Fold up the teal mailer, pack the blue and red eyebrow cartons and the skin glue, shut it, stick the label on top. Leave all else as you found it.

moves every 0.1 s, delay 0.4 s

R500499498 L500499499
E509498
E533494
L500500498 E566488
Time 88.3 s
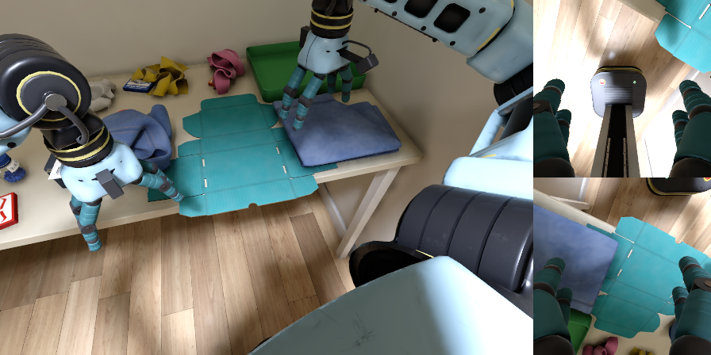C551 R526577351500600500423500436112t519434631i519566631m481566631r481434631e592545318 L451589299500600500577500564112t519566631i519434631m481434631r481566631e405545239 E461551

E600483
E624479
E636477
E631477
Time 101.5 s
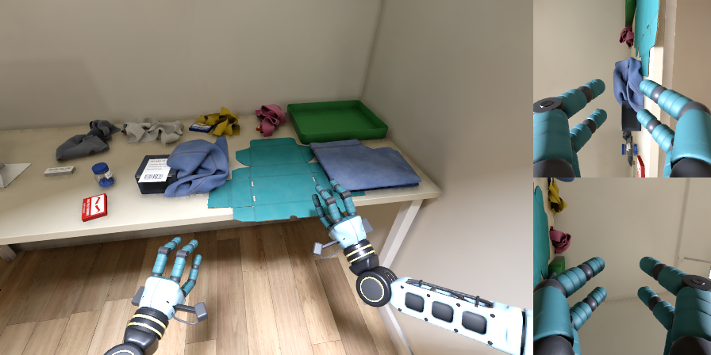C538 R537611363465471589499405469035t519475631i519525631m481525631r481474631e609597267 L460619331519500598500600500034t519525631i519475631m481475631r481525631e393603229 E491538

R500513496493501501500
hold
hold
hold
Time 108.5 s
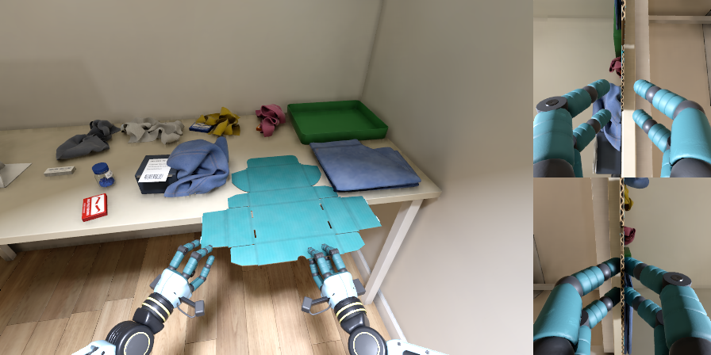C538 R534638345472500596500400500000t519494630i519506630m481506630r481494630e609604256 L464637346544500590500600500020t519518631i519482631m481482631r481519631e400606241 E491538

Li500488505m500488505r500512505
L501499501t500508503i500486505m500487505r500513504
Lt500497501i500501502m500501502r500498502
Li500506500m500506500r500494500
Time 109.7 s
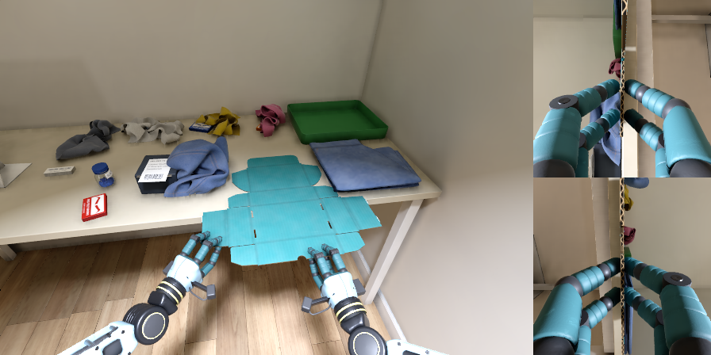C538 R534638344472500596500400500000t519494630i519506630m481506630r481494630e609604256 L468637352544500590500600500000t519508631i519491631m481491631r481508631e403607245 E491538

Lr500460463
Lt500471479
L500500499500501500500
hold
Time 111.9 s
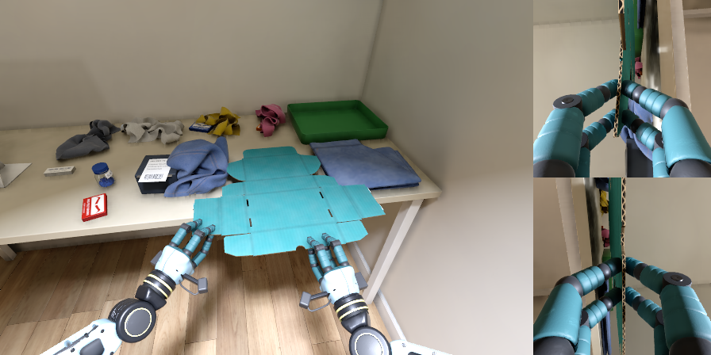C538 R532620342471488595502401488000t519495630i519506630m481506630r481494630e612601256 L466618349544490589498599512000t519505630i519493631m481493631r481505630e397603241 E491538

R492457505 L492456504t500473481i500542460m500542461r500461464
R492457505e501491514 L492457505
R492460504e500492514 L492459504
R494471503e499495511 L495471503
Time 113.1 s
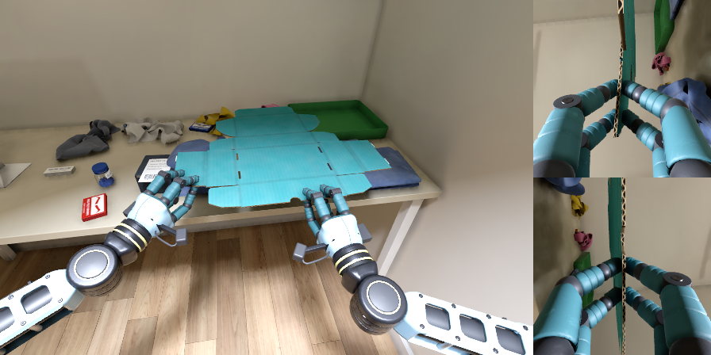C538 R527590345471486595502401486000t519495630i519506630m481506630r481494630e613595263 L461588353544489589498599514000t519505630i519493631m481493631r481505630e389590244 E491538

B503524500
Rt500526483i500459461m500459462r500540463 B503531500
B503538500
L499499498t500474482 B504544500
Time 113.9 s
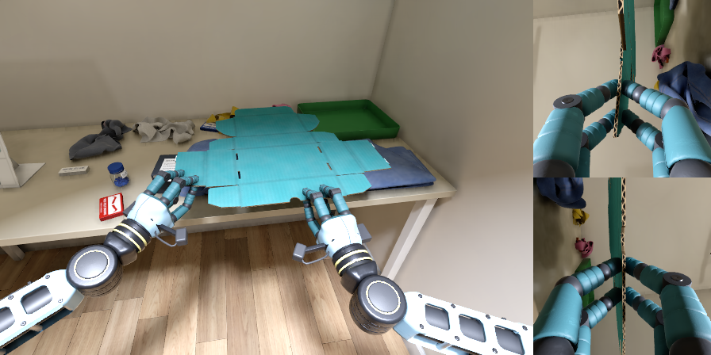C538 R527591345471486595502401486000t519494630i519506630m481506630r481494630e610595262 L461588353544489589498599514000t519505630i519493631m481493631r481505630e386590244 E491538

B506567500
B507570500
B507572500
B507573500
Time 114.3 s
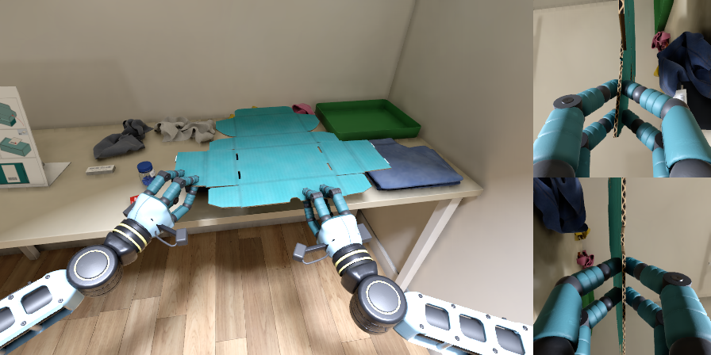C538 R527591345471486595502401486000t519494630i519506630m481506630r481494630e609595262 L461588353544489589498599514000t519505630i519493631m481493631r481505630e385590244 E491538

B508574500
B508573500
B507572500
B507571500
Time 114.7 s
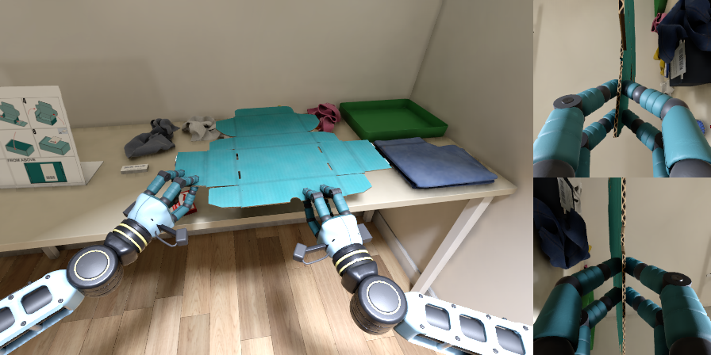C538 R527591345471486595502401486000t519494630i519506630m481506630r481494630e609595262 L461588353544489589498599514000t519505630i519493631m481493631r481505630e385590244 E491538

Lt500474483i500542459 B507569499
B506566499
B506562500
B506558500
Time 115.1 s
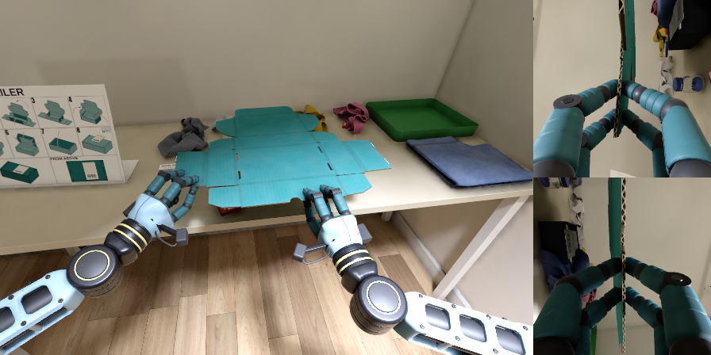C538 R527591345471486595502401486000t519494630i519506630m481506630r481494630e610595262 L461588353544489589498599514000t519505630i519493631m481493631r481505630e385590244 E491538

B505553500
B504548500
B504542500
B504536500
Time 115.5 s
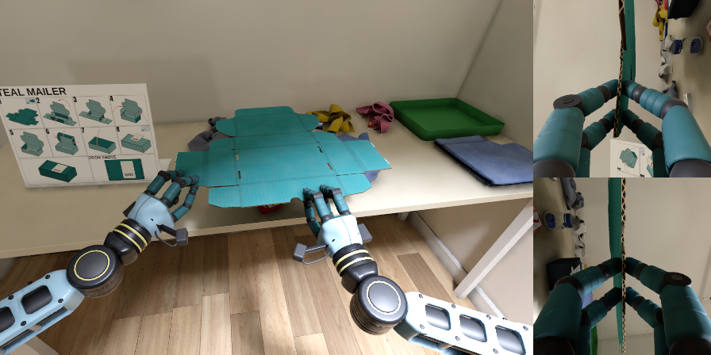C538 R527590345471486595502401486000t519494630i519506630m481506630r481494630e611595263 L461588353544488589498599514000t519505630i519493631m481493631r481505630e386590244 E491538

B503529500
B502522500
B502515500
B501507500
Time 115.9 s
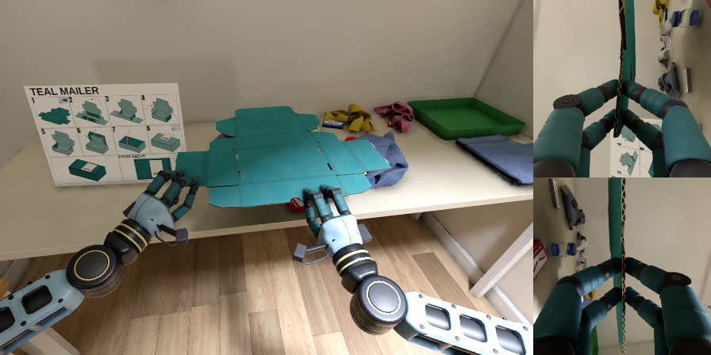C538 R527590345471486595502401486000t519494630i519506630m481506630r481494630e612595263 L461588353544488589498599514000t519505630i519493631m481493631r481505630e388590244 E491538

hold
hold
hold
Lt500475484i500542458m500542460r500461465
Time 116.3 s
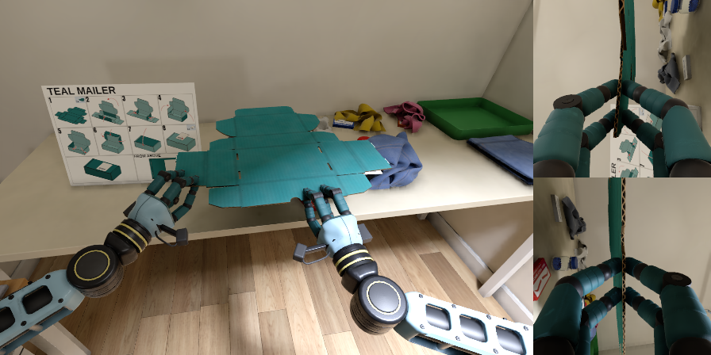C538 R527590345471486595502401486000t519494630i519506630m481506630r481494630e614595263 L461588353544488589498599514000t519505630i519493631m481493631r481505630e389590244 E491538

hold
hold
hold
R493506488502500500500 L493505488502500500500
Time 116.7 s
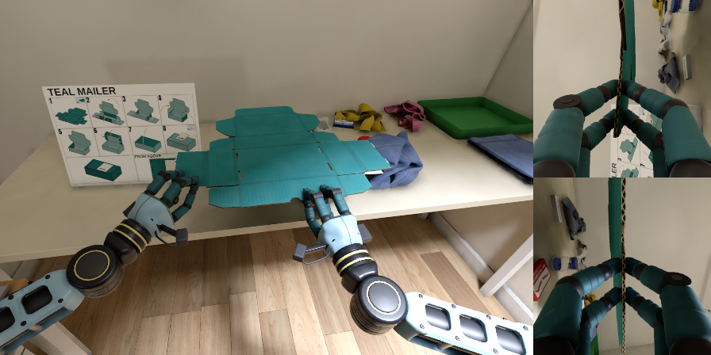C538 R527591345471486595502401486000t519494630i519506630m481506630r481494630e613595263 L461588353544489589498599514000t519505630i519493631m481493631r481505630e388590244 E491538

R486512477503500500500 L485510477504500501500
R479517468505500500500t500525484i500459460m500459461 L479514468505501501500
R478517466505500501500 L477514465505501501500
R478519466506500501500 L477515465505500501500
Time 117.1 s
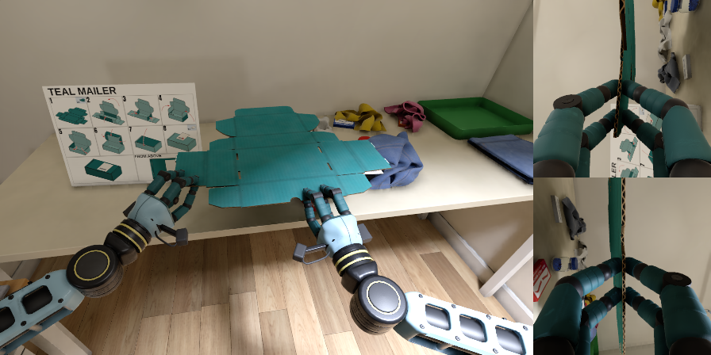C538 R527591345471486595502401486000t519494630i519506630m481506630r481494630e613596262 L461588352544488589498599514000t519505630i519493631m481493631r481505630e389590243 E491538

R478521468505500501500 L476517467506500501500
R474527473505500500500 L473522473506500501500
R469534480505500500500 L468528479506501501500
R466539485504500500500 L465534484506500502500
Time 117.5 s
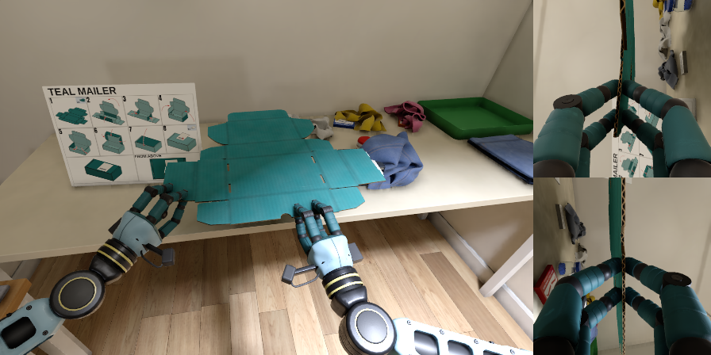C538 R521596335471482594503402482000t519494630i519506630m481506630r481494630e608604259 L454593343544485588497598518000t519505630i519493631m481493631r481505630e386592230 E491538

R464541487504500500500 L463536485506500502500
R464542487504500499500 L463537485506500503500
R463542487504500499500e460520500 L462537485506500503500
R463542487504500499500e459517501 L463537485506500503500
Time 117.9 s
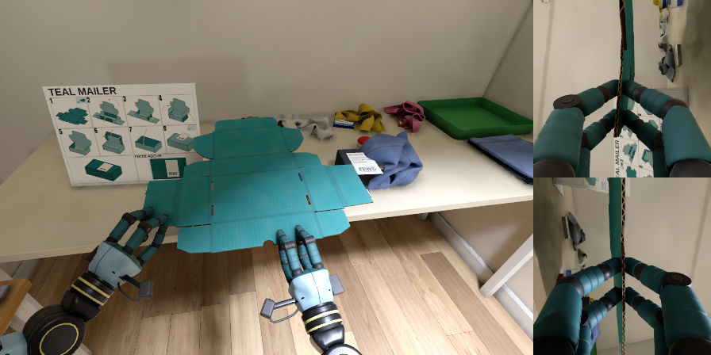C538 R511606327472476593504403476000t519494630i519506630m481506630r481494630e599613256 L445601334544480587496597524000t519505630i519494631m481493631r481505630e382587224 E491538

R465543488e458515501 L464537486505500503500
R474546491502500499500e463511500 L474541490504499503500
R484550495e468508500 L484545494503499503500
R492553499e471506500 L492549497503499502500
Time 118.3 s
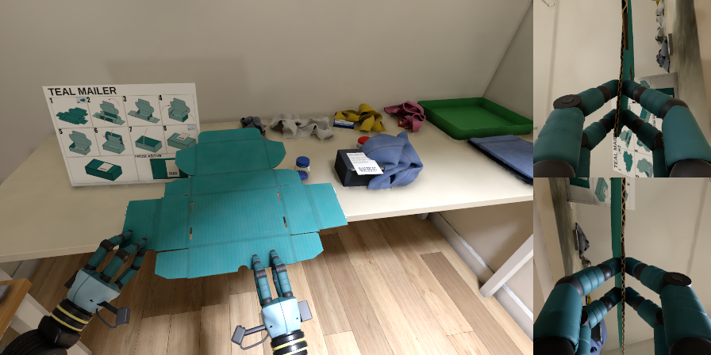C538 R499620323472471592504404471000t519494630i519506630m481506630r481494630e585620255 L433614329545476586492595530000t519505630i519494631m481493631r481505630e382587222 E491538

R495555500e470506500 L495550498502499502500
R496555501499501498500e466505500 L495551498502499503500
R496553501 L495548498502499503500
R497541503 L496538501
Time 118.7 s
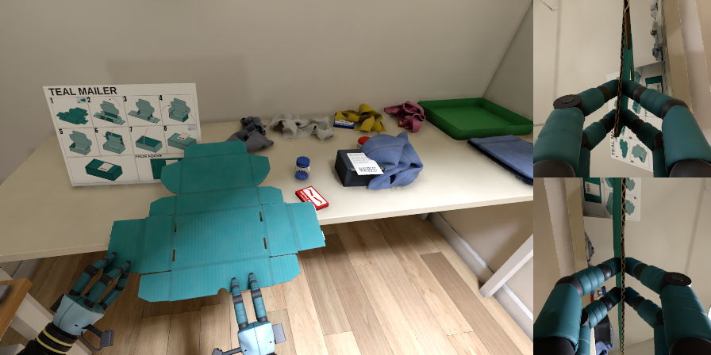C538 R490635320472468591503405468000t519494630i519506630m481506630r481494630e573624255 L424628326545474585489593535000t519505630i519494631m481493631r481505630e386594224 E491538

R499529505 L498526504500499501500
R500519507 L499518506
R500515506 L500513506
R500510504 L500508505
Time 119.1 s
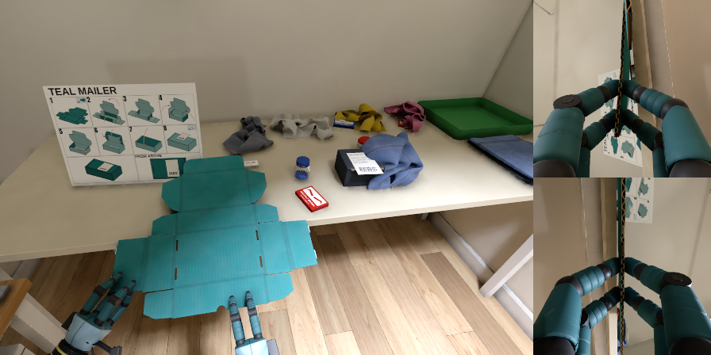C538 R488653320472468591503405468000t519494630i519506630m481506630r481494630e561625255 L422645326545472585486592537000t519506630i519494631m481493631r481505630e394604229 E491538

L500504502
hold
Ri500460462m500460463
hold
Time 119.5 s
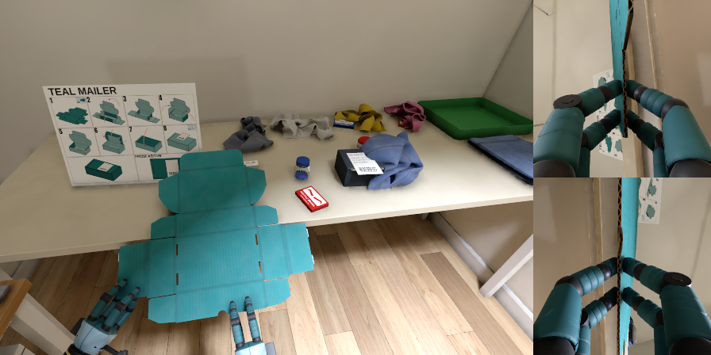C538 R487660323472468591502405468000t519494630i519506630m481505630r481494630e555624256 L421652328544472585486592537000t519507631i519495630m481494630r481506630e399608233 E491538

hold
Rt500514493i500476485m500476485r500525485
Rt500499500i500499500m500499500r500500499 Lt500472482i500540460m500541462r500460463
Rt500498500i500502500m500502500r500498500
Rt500497500i500504500m500504500r500497500
Rt500491500i500511500m500511500r500491500
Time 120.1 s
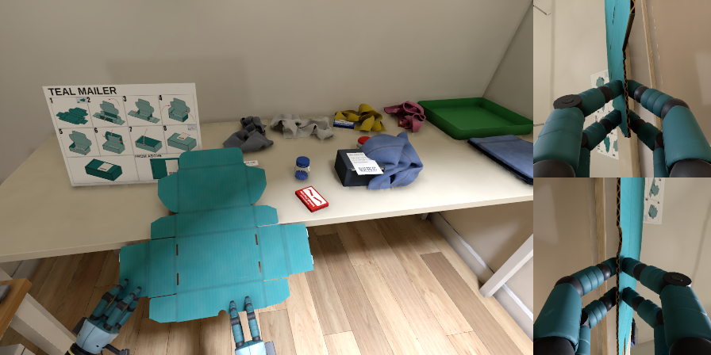C538 R487661323472469591502405468000t519493630i519506630m481505630r481493630e554624256 L421652328544472585486592537000t519507631i519495630m481494630r481506631e399608233 E491538

Rt500486500i500516500m500516500r500487500
Rt500490500i500512501m500512501r500490500
Ri500506501m500506501 L501499500
hold
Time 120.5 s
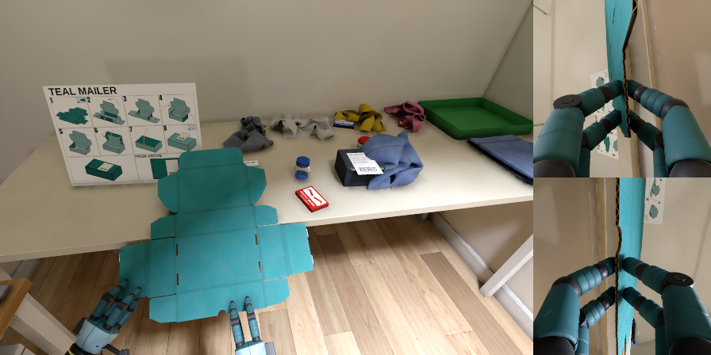C538 R487661323472470591501405469004t519489631i519509630m481509630r481489631e555624256 L421652328544472585486592537000t519507631i519495630m481494630r481506631e399608233 E491538

hold
hold
hold
hold
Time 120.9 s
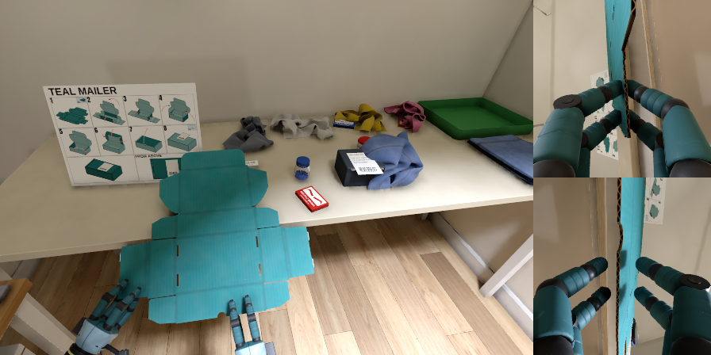C538 R487661323472470591501405469028t519478631i519522631m481522631r481478631e555624256 L421652328544473585486592537000t519507631i519495630m481494630r481506631e399608233 E491538

hold
R503501494
R506504485 Li500540461m500540463r500459462
R512502476
R519494470
R526481474498499500500e550501490
R531466483494498500500e566494494
R531453493490497499500e573487497
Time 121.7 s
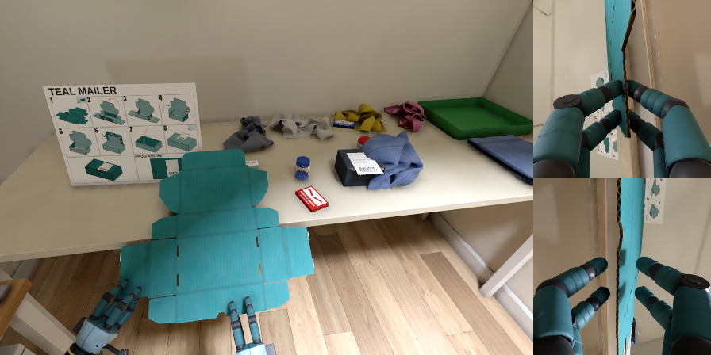C538 R488662320472470591501405469028t519478631i519522631m481522631r481478631e557625254 L421652328545473585486592537000t519507631i519495630m481494630r481506631e399608233 E491538

R528445499487496498500e570481497
R522440502486496498500e561478498
R515437504485495498500e550477500
R510436506485495498500e540478503
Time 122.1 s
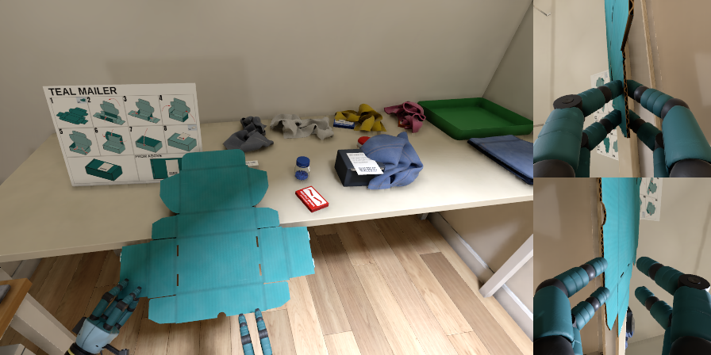C538 R497656313471475592501403474028t519478631i519522631m481522631r481478631e577624251 L421652328545473585486592537000t519507631i519495630m481494630r481506631e399608234 E491538

R507435507485495498500e531480506
R504446505488495499500r500503499 Lm500539465
R502466503r500505499
R500484502r500506499
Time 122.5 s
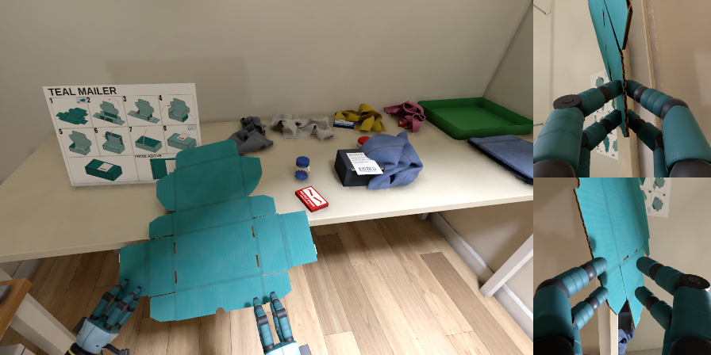C538 R503637314466494594499400493028t519478631i519522631m481522631r481476631e595616250 L421652328544472586486592537000t519506631i519494630m481495629r481507631e399608233 E491538

R500495503500500500500r500507499 Li500542458m500538467
Rr500508499
R499499502r500509499 L498500501500502503500
hold
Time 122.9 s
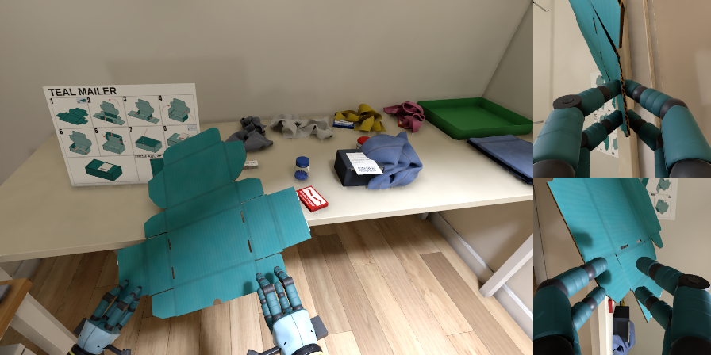C538 R505621315462507592497400507028t519478631i519522631m481522631r481474632e601612252 L421652328542472586487592537000t519506630i519493631m481496629r481507630e399608233 E491538

R499499502r500508498 L499500501
R499501502502500500500 Lm500537468
R499509501504501500500
R498519499507502501500
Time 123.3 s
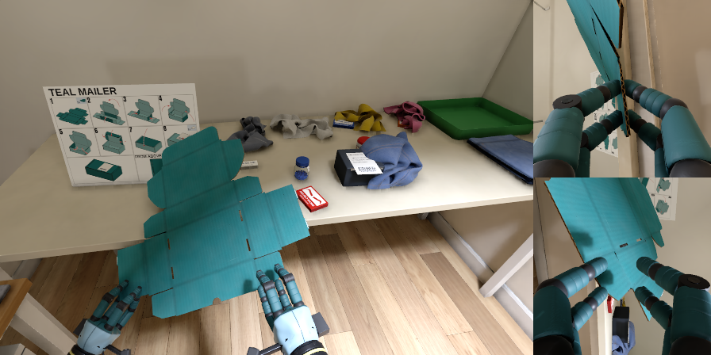C538 R505621315462508592497400507028t519478631i519522631m481522631r481477631e601612252 L421652328542472586487592536000t519506630i519493631m481496629r481508630e399608233 E491538

R497527498508502501500r500504500
R497531497509502502500
R496532496509502502500r500499501
R496532495509502502500r500496502
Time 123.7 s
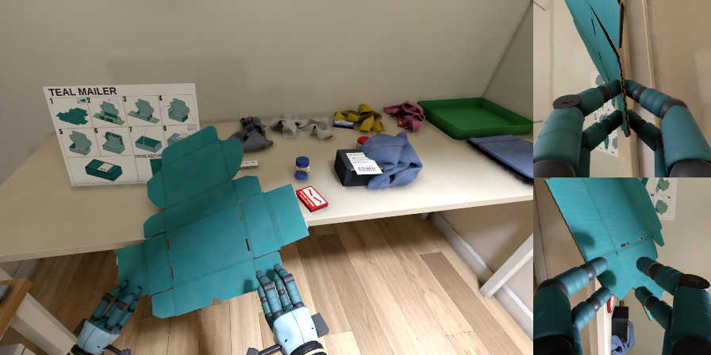C538 R505622315462506592497400505028t519478631i519522631m481522631r481480630e600613252 L421652328542472586487592536000t519506630i519494630m481496629r481507630e399608233 E491538

R496532494509502501500r500495502
R497531494509502501500r500496502 Lm500537469r500458461
R495530494508502501500r500496501
R493529494508502501500
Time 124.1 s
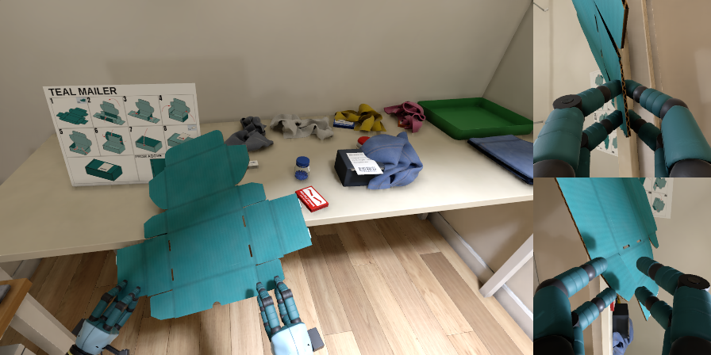C538 R504632314465496594499400495028t519478631i519522631m481522631r481484630e596617249 L421652328543472586486592536000t519506631i519494630m481496629r481507630e399608233 E491538

R491529494508502501500
R490529494508502501500
R488528495507502501500
R487527495507502501500e464509503
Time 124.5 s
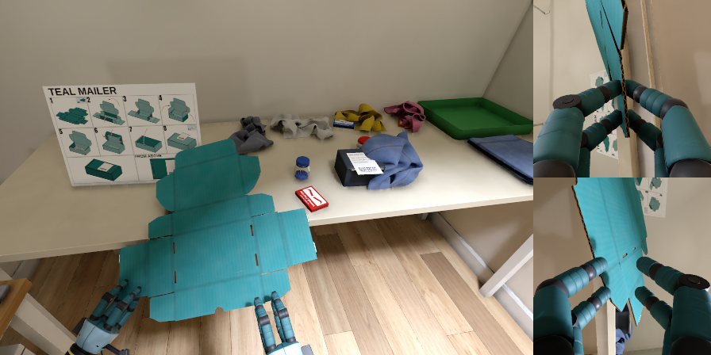C538 R503642312468485594500401484028t519478631i519522631m481522631r481479632e588620248 L421652328544473586485592537000t519506631i519494630m481495629r481507630e399608233 E491538

R486526494506502501500e462508503
R486524492506501501500
R492517480 Lt500472481i500540460m500537469
R499508470
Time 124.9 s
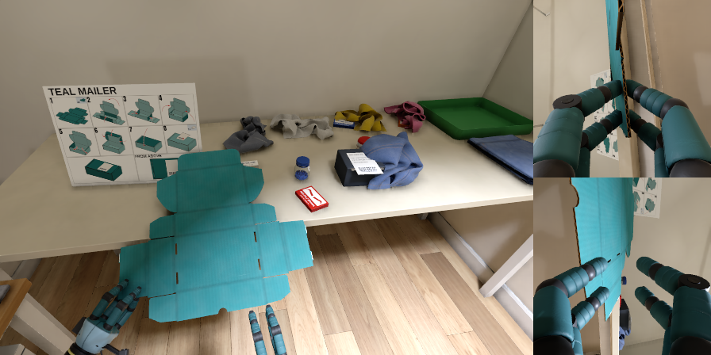C538 R499652310471476592501403475028t519478631i519522631m481522631r481478632e577624248 L421652328544473585485592537000t519506631i519495630m481495629r481507630e399608233 E491538

R503502473
R503500484
hold
hold
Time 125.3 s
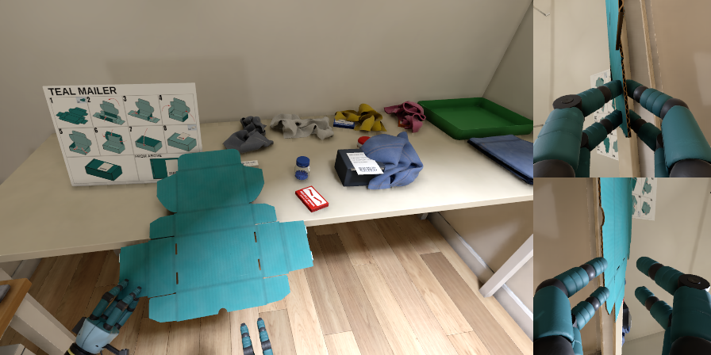C538 R495659306472469591502405468028t519478631i519522631m481522631r481478632e568626247 L421652328544473585485592537000t519506631i519495630m481495629r481507630e399607233 E491538

hold
Lm500537470r500457460
hold
hold
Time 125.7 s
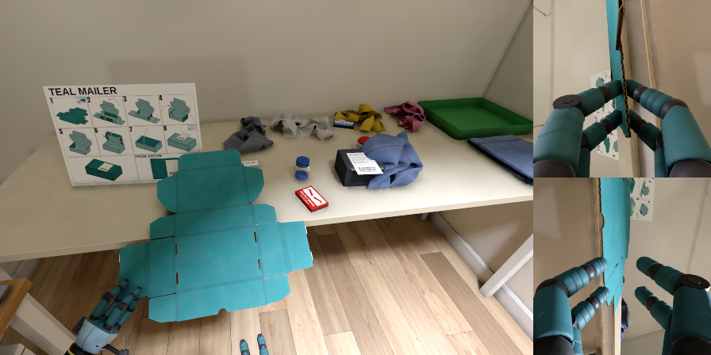C538 R496659301472470591502405469028t519478631i519522631m481522631r481478632e569626245 L421652328544473585485592537000t519506631i519495630m481495629r481507630e399608234 E491538

hold
R502500500
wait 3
R505480501495499499500
R510460503490498499500e548490500
R514444506486496498500e561484501
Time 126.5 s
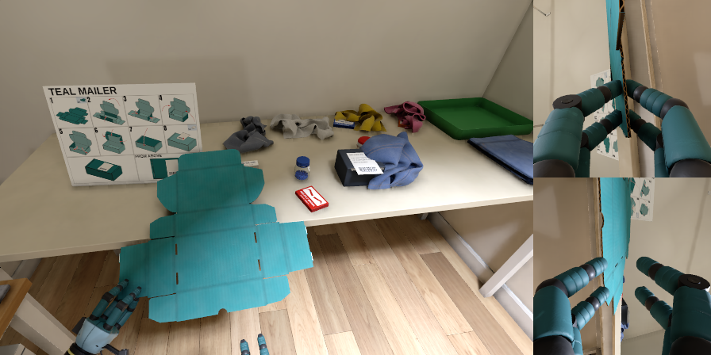C538 R496659301472470591502405469028t519478631i519522631m481522631r481478632e569626245 L421652328544473585485592537000t519506631i519495630m481495629r481507630e399608233 E491538

R516440509485495498500e558480502
R516440514484495498500e551478503
R515440518485495498500e543477506
R515440520485495498500e537477509
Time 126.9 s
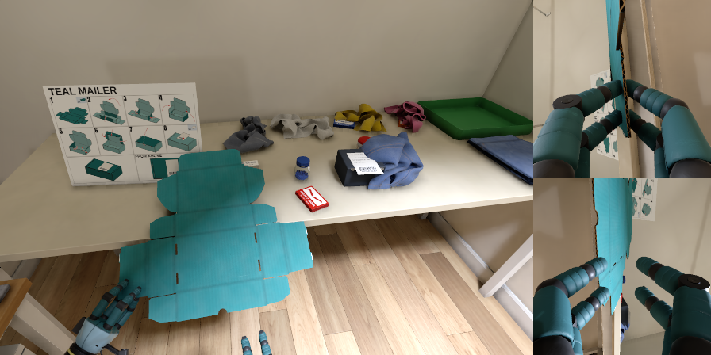C538 R498652302471477593501403476028t519478631i519522631m481522631r481478632e581624245 L421652328544473585485592537000t519506631i519495630m481495629r481507630e399608233 E491538

R514443519486495499500e530479511
R510460512e520485509
R505478506496498500500
Lt499472480i500540461m500537471
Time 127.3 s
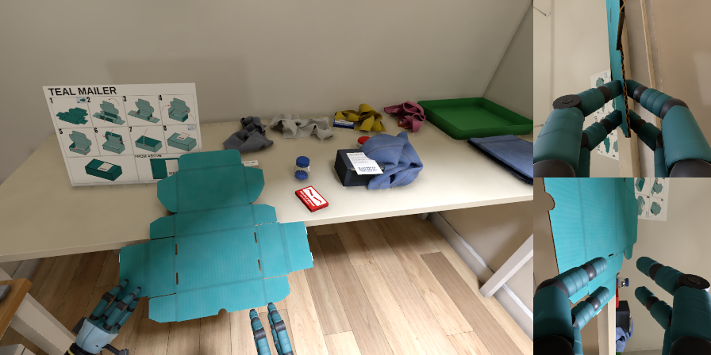C538 R503633307465497594498400496028t519478631i519522631m481522631r481478632e597616247 L421652328544473585485592537000t519506631i519495630m481495629r481507630e399608234 E491538

hold
hold
hold
R499499499
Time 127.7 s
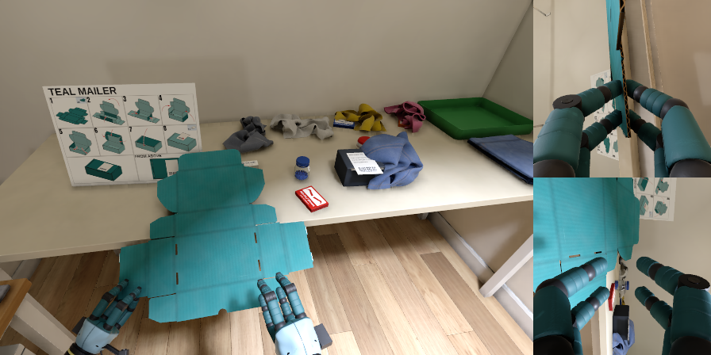C538 R505621311461507592497400506028t519478631i519522631m481522631r481478632e602612249 L421652328544473585485592537000t519506631i519495630m481495629r481507630e399608233 E491538

R495496501502496500500
R486491505505491501500
R474484510510483500500
R463478512514475499500
R456475512517468497500
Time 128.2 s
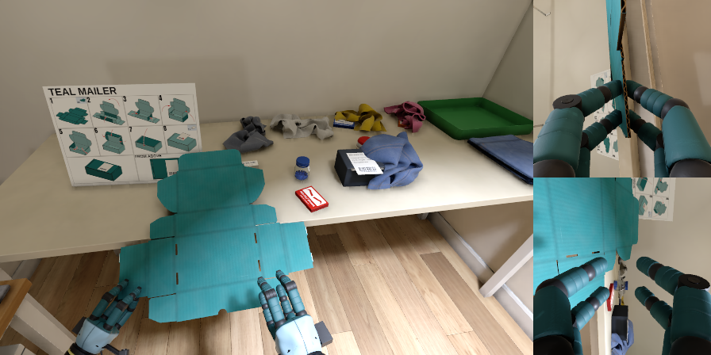C538 R505620312461507592497400506028t519478631i519522631m481522631r481478632e602612249 L421652328544473585485592537000t518506630i519495630m481495629r481507630e399608233 E491538

R453475510518462493500e502479545
R456477507518457488500e503472550
R463483506517455481500e504465551
R475490508515456475500e505459549
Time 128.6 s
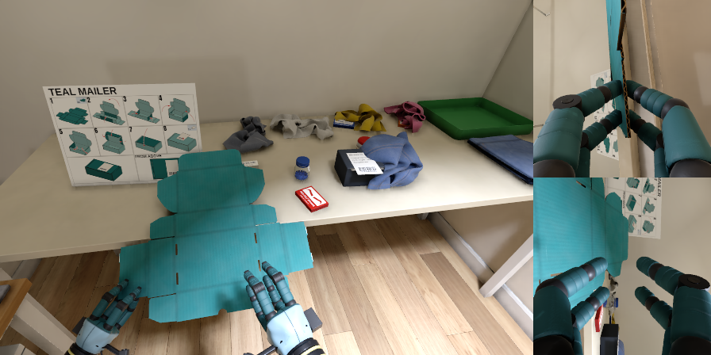C538 R495615315444496583497400494028t519478631i519522631m481522631r481478632e601611257 L421652328544473585485592537000t518506630i519495630m481495629r481507630e399608234 E491538

R491496513513460469500e504454545
R508500519511466463500e505450540
R524500525508472460500e505450533
R538497530506479459500e504451527 Lt500471480m500537472r500457459
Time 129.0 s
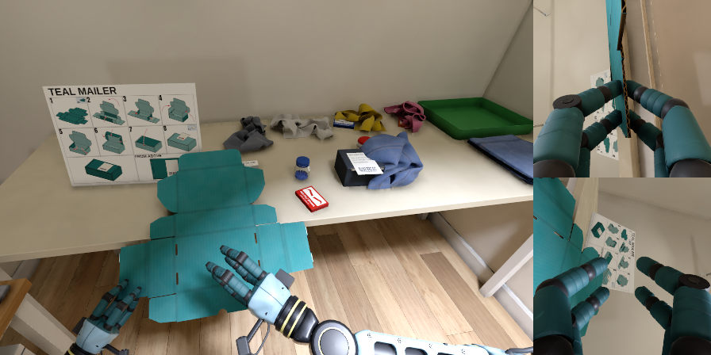C538 R480608316411493546492405470028t519478631i519522631m481522631r481478632e602601273 L421652328544473585485592537000t518506630i519495630m481495629r481507630e399608233 E491538

R547493533504486461500e503454521
R550488531502492465500e504458515
R547486527501496470500e502466511
R539486521501499477500e502473507
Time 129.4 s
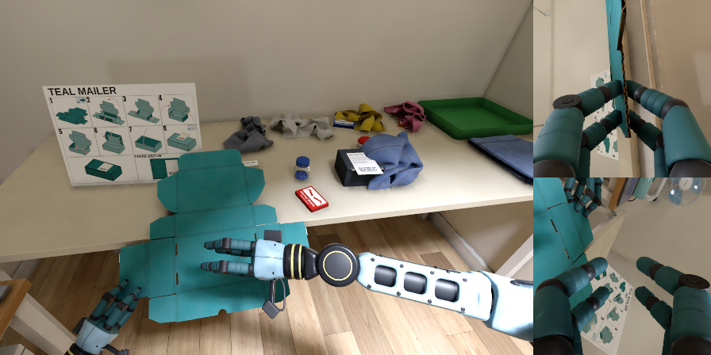C538 R482608322405528510471417452028t519478631i519522631m481522631r481478632e604585285 L421652328544473585485592537000t518506630i519495630m481495630r481507630e399608233 E491538

R528488514501500484500
R517493507500500491500
hold
R503499500500500498500
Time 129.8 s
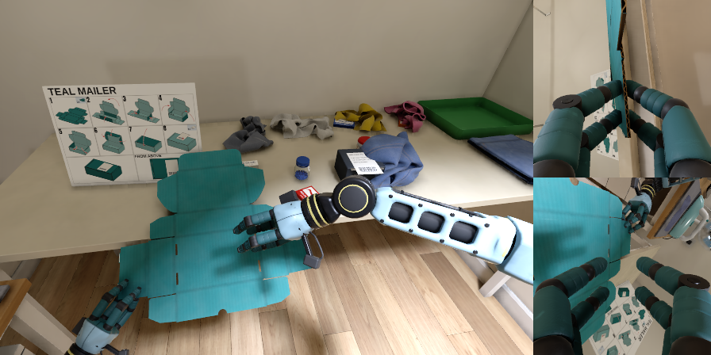C538 R498606332421562503447435446028t519478631i519522631m481522631r481478632e605572289 L421652328544473585485592537000t518506630i519495630m481495630r481507630e399608233 E491538

hold
hold
hold
hold
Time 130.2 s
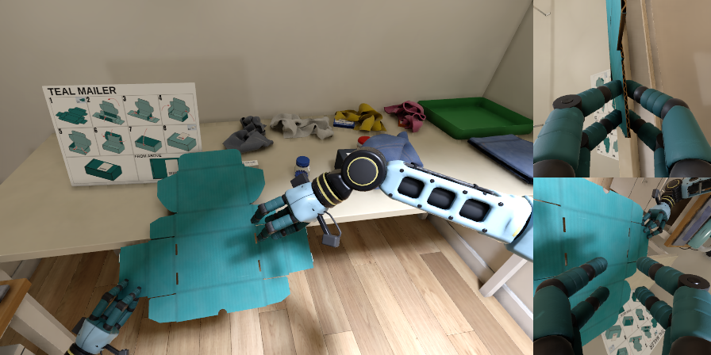C538 R503604335428570503440441446028t519478631i519522631m481522631r481478632e605570289 L421652328544473585485592537000t518506630i519495630m481495630r481507630e399607233 E491538

hold
R500499499
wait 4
R500500499 L500500498 B501499500
B502498501
L500499497 B503498501
L499499496 B504498502
